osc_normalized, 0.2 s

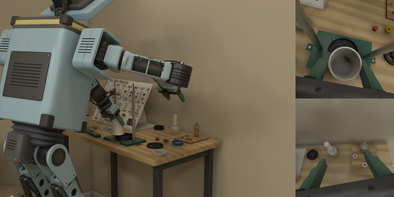R 567 -317 223, 73 -5 -68, -7 -100 0, 80. L 363 -92 106, 59 -16 -79, -25 -97 0, 59. Base. Camera -1264 -1317 570, 83 53 -16, 54 -84 0

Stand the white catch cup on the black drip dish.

[0.000, 0.000, 0.000, 0.000, 0.000, 0.000, -0.45, 0.117, -0.032, -0.013, 0.000, 0.000, 0.000, 0.10, 0.000, 0.000, 0.000]
